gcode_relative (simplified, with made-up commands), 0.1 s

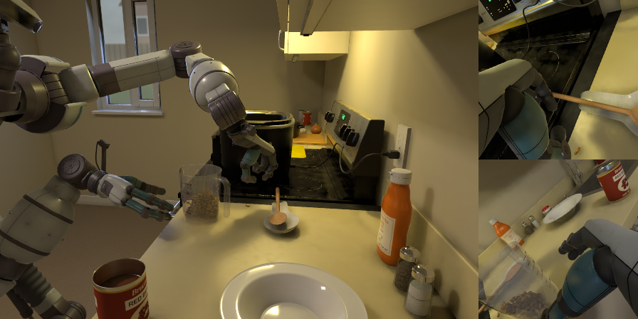R 498 45 65, 82 43 -39, 47 -89 0, 119, tips 22 -14 151, 30 129 154, 6 130 154. L 743 208 76, -5 2 -100, -65 -76 2, 15, tips 24 -33 133, 26 -83 135, 9 -54 93. Camera 820 -719 393, -14 96 -26, 99 15 0

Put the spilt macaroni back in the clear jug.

T1 G91 G1 X0.0 Y-0.4 Z0.0
T2 G91 G1 X-6.7 Y-3.5 Z-2.0 A0.1 B-0.8 C3.8 S15.6
